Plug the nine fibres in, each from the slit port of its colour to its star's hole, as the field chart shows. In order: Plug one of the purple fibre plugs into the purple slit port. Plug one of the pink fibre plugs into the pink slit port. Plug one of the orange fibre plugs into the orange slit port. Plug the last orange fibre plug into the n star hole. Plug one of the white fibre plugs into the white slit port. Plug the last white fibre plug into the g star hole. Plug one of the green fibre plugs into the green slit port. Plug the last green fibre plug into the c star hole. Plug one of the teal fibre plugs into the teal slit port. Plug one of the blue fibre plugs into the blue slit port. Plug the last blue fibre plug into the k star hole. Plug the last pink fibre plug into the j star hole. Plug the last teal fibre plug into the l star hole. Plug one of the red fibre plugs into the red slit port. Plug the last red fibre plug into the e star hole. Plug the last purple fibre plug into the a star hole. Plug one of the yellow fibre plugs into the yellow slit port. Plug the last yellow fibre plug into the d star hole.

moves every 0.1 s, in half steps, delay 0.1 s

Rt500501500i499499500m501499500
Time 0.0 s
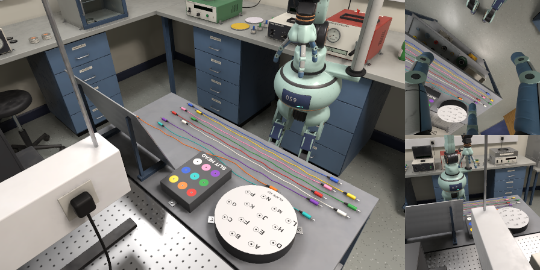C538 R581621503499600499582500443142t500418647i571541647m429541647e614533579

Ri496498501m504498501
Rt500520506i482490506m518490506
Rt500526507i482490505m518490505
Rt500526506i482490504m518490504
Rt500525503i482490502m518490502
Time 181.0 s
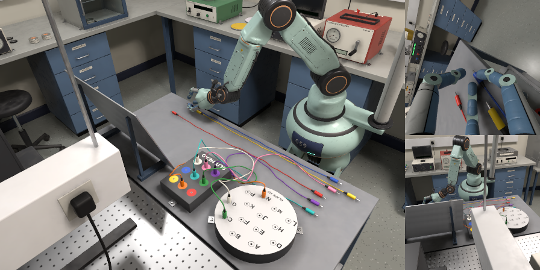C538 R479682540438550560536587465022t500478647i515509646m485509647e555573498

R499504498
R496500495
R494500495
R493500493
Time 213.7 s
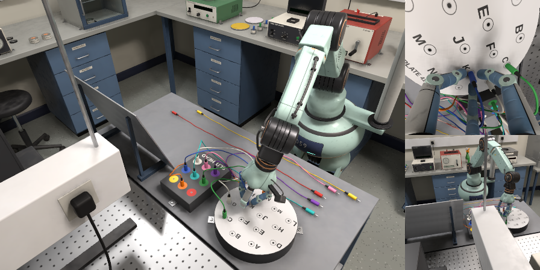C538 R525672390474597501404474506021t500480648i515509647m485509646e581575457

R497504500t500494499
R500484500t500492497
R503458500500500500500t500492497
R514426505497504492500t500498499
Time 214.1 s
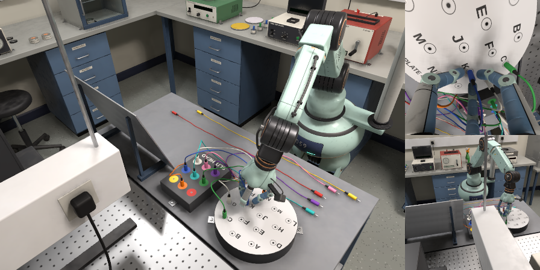C538 R525668390474597501404474506025t500473645i515509647m485509646e582574458

R528412514494508485500t500503501
R549432534487514472500t500505502
R571460550481522460500
R578486557479524454500
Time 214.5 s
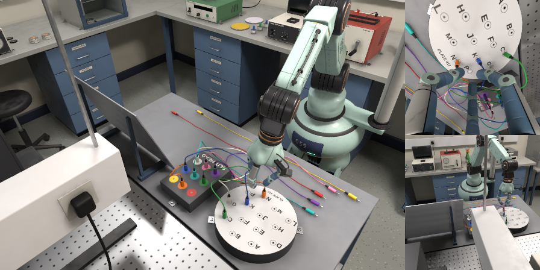C538 R536654397493600493402494517023t500476647i515509647m485509646e586564469

R577506558479524451500t500501500
R574518555479526451500
R571524554479526451500
R570528553479526451500
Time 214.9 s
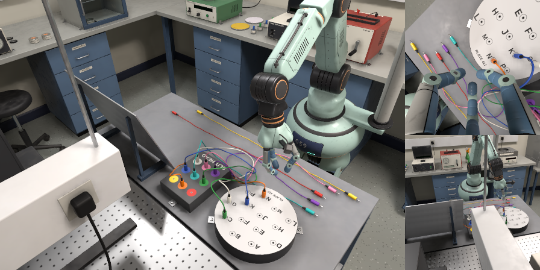C538 R553657408524594476411531532022t500477647i515509647m485509646e589558480

R569532551479524451500
R569536551479524454500
R571538550479524454500
R575546549480524452500
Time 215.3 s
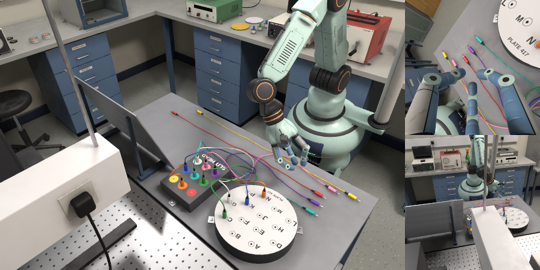C538 R569664418548576456434564539022t500477647i515509647m485509646e588556485

R575552542480524455500
R568554525482522461500
R557552511487516468500
R539544496493508480500
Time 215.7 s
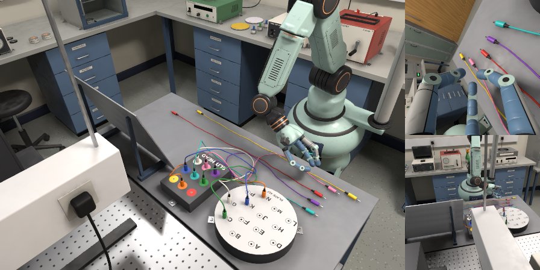C538 R583674424558553439462585537022t500477647i515509647m485509646e578562481

R525536487497504492500
R512520489
R505506496
R500500500500500500500
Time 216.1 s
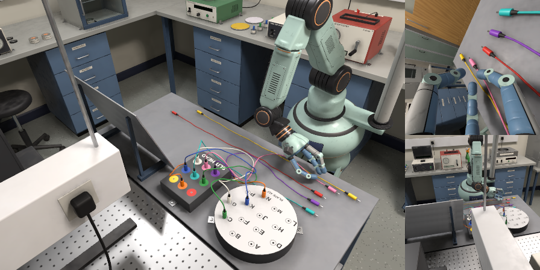C538 R587679422559550437465586536022t500477647i515509647m485509646e574566477

hold
R500500497
R511500487500502500500
R521500475500504500500
R527502466500506500500
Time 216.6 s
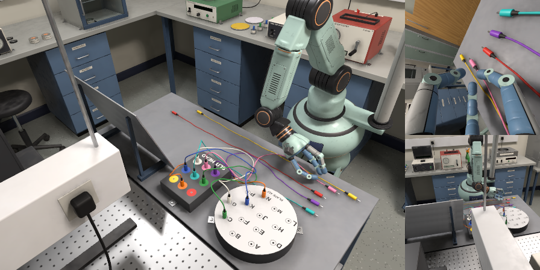C538 R588679420559550436466587537022t500477647i515509647m485509646e576566476

R527504463500506500500
R523508471500504500500
R519512479
R511516487500502500500
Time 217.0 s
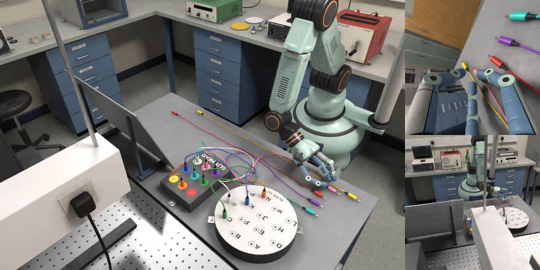C538 R594680413557550434467587538022t500477647i515509647m485509646e578567472

R505516494
R504510499
R504504502
R507500507
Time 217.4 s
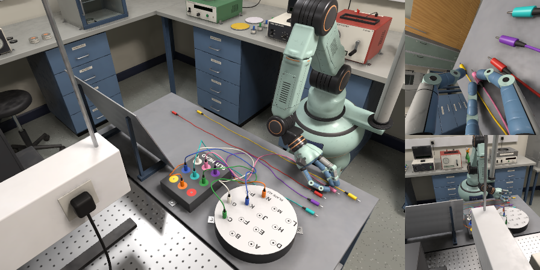C538 R595683411556550434467587538022t500477647i515509647m485509646e577568470

R510500510
R510500510
R509502509
R506506505
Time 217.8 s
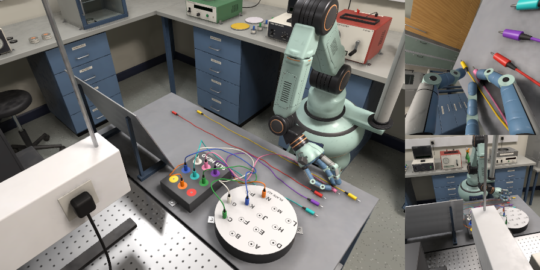C538 R597683413556550434467587538022t500477647i515508647m485509646e577568470

R504508502i500501500
R503510500
R501510502
R500508500
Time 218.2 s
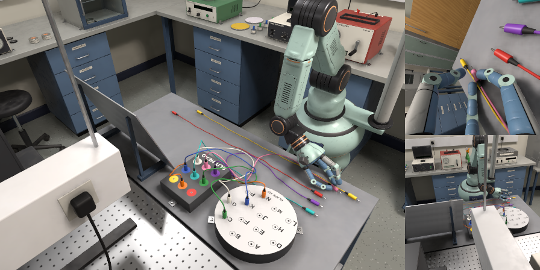C538 R598685414556550434467587538021t500477647i515507646m486507646e576569469

Ri500504501m499503501
Ri500507501m498506502
Ri500511501m498509502
R502504499500502500500i500513501m498511502
R500498497500512500500i501515501m498513502
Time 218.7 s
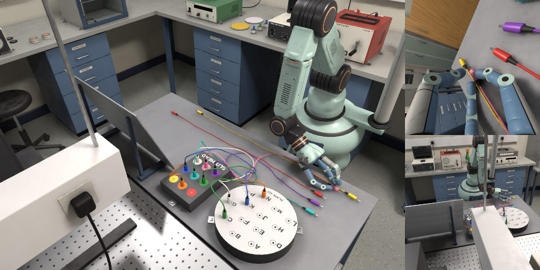C538 R598685414556550434467587538021t500477647i515507646m485507646e576569469

R502494496500522500500
R502504496500520500500
R500514497500512500500
R499516498i502493501m500494499
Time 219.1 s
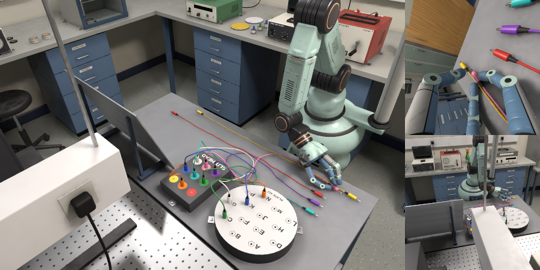C538 R598684413548550428472587541024t500477647i514512646m485511647e578567470

Ri503492502m501493500
Ri502492502m501494500
Ri502497502m502499501
Ri500504502m501505502
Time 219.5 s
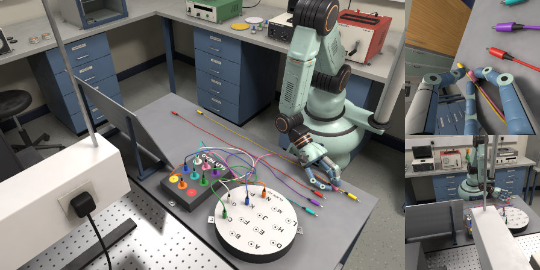C538 R598685413547550427472586542020t500477647i516502647m485503646e577568469

R500500500500502500500i499506500m501512501
Ri489501498m508506501
Ri481497491m518497491
R500504500i481498491m519498491
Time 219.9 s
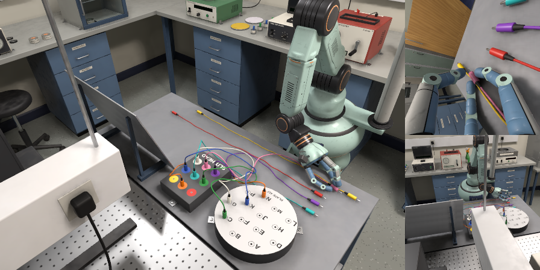C538 R598685413546550427473587542017t500477647i512504647m488504647e578568469

Ri480499490m519499490
Ri479502490
hold
hold
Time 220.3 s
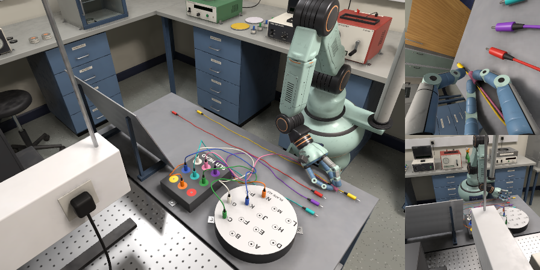C538 R598685413546550427473586542014t500477647i510503646m489503646e578568469

hold
hold
hold
hold
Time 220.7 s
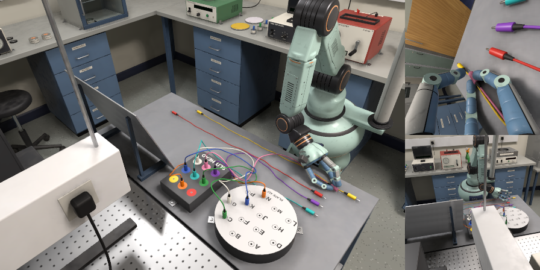C538 R598685413546550427473586542014t500477647i510503646m489503646e578568469

Ri485494491m516494490
Ri484494490
hold
Ri484497492m516497492
Ri485498492
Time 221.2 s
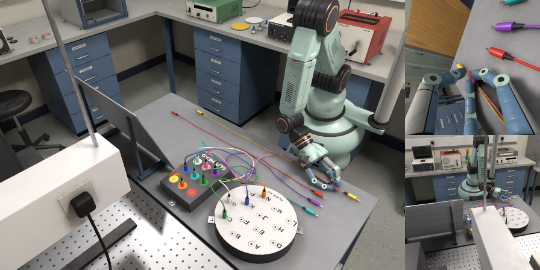C538 R598686413546550427473586542014t500477647i510500645m489500645e577568469

Rm515497492
hold
hold
hold
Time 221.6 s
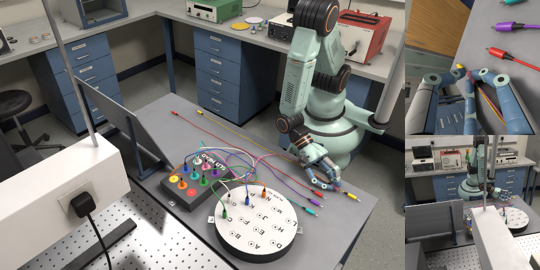C538 R598686413546550427473586542014t500477647i510500644m489500645e577568469

hold
R496484505
R491464509501498502500
R485444511505492511500
R477432506512488523500
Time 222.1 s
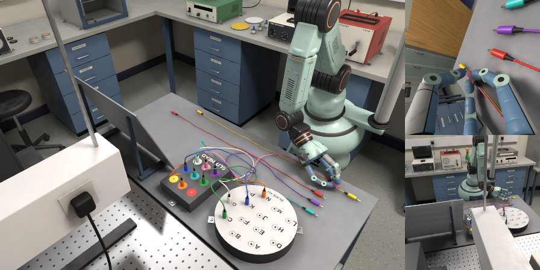C538 R596680414546552428471586543014t500477647i510500644m489500645e583562476

R461430494519482536500
R446434477522478544500
R439444463524476547500
R438456456524476547500
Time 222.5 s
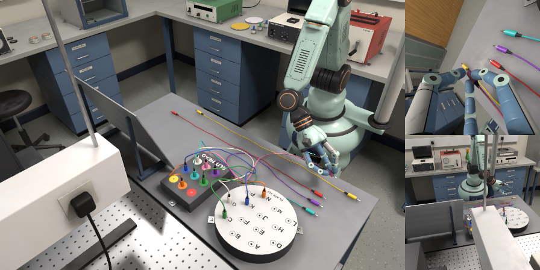C538 R587666412538572443443567547014t500477647i510500644m489500645e598552490

R440466455524476547500
R443470455524476547500
R443472455522476548500
R443474455524476550500
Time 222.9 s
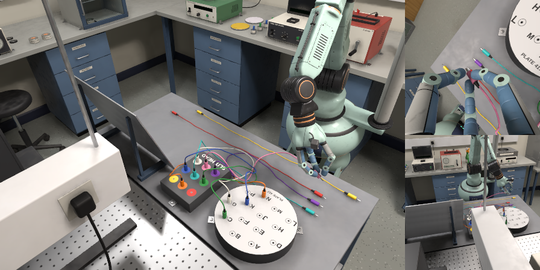C538 R574659403518591462417534543014t500477647i510500644m489500645e599553487

R446478455525476548500
R446478455524478547500
R443478455522476548500
R442480453524476550500
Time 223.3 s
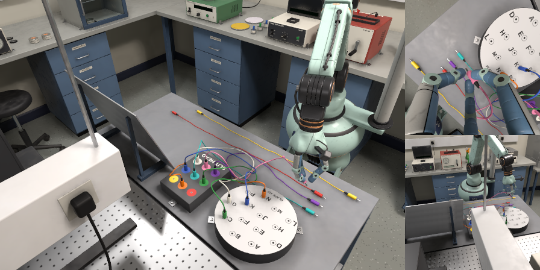C538 R560654394489597480405496530014t500477647i510500644m489500645e597556478

R440488455525476548500
R436498455525476548500
R431518459525476548500
R434536464523478545500
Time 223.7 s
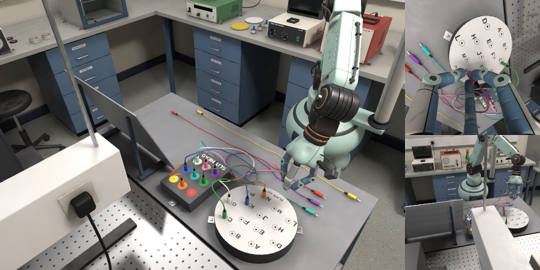C538 R546651384458590492409459510014t500477647i510499644m489500645e596564464

R450552479517484534500
R468558493510490520500
R480552502504494509500
R485540503
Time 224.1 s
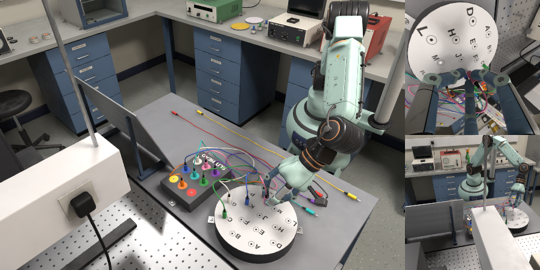C538 R535661379440580495420440496014t500477647i510499644m489500645e594570456

R492524503501500502500
hold
hold
hold
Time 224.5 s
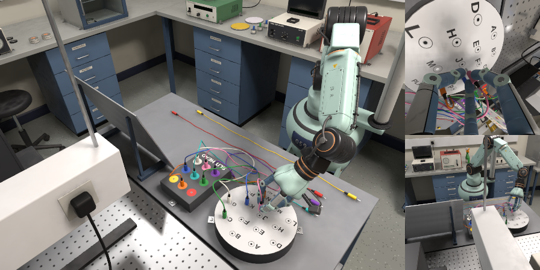C538 R534665380440580496421439495014t500477647i510499644m489500645e593572454

hold
hold
hold
hold
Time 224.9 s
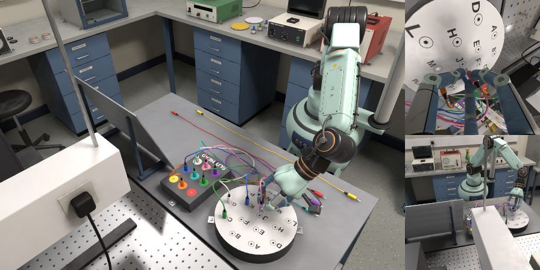C538 R534665380440580496421439495014t500477647i510499644m489500645e593572455

hold
R502510496504500499500
R505518494509500499500
R504516495
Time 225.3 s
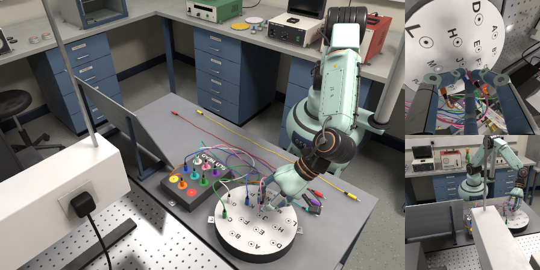C538 R534666380440580497420440494014t500477647i510499644m489500645e593573452

R500508500
R497506502
R495506504
R497506502
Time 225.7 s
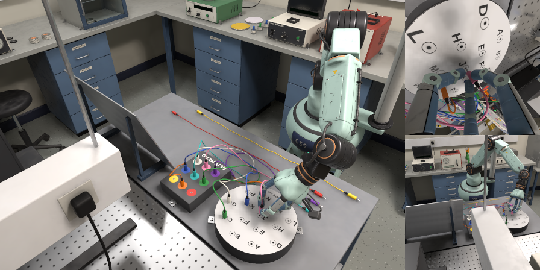C538 R534668379440580499420440493014t500477647i510499644m489500645e593574452

R497504502
R498506501
R502510499
R503512498
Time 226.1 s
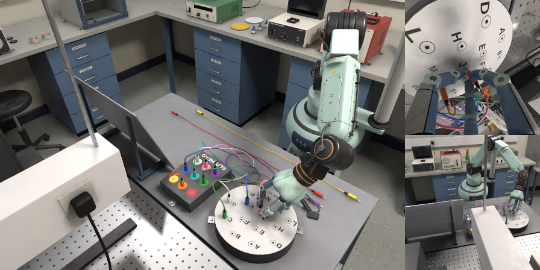C538 R534669380440580499420440493014t500477647i510500644m489500645e592575451

R502512499
R500510500
hold
hold
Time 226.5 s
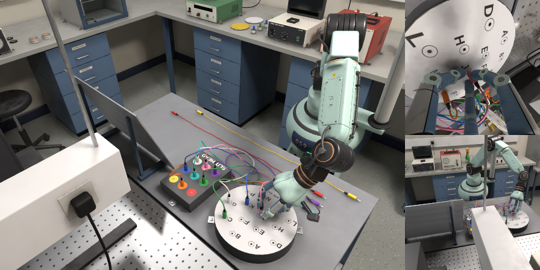C538 R534671379440580499420440493013t500478647i510500644m489500645e592575451

hold
Ri504503499m497503499
Ri507504499m493504499
Ri507504499m493504499
Ri507504499m493504499
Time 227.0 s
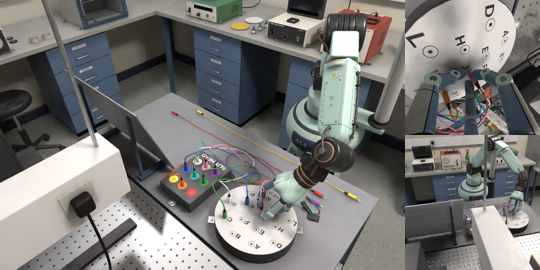C538 R534671380440580499420440493018t500479646i514502643m485502643e592575451

Rt500497501i509505500m491505500
Rt500496501i506504501
Rt500495501i504502501m496502501
hold
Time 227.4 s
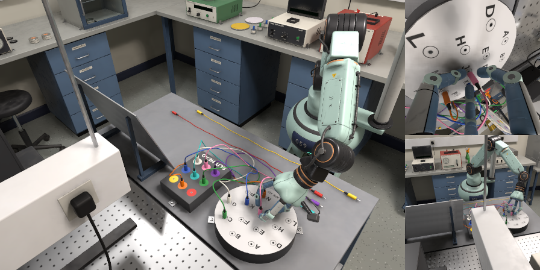C538 R534671380440580499420440493030t500479646i522507643m476507643e592575451

Rt500494502
hold
Rt500494503
Rt500493503
R500502500500500497500t500500501i499505504m503505503
R494500499502500479500i499505503
R490498500501502460500i498504502m503504502
